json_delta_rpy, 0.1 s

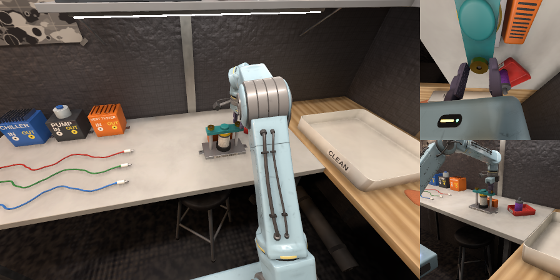R 647 -86 985, 1 1 -100, 96 28 1, 38. Base. Head -12 40. Camera 23 166 1425, 75 -16 -64, -21 -98 0

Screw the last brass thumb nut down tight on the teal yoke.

{"arm": {"position": {"x": -2.1, "y": 3.1, "z": 0.3}, "rotation": {"roll": -0.2, "pitch": 0.1, "yaw": 12.6}}}
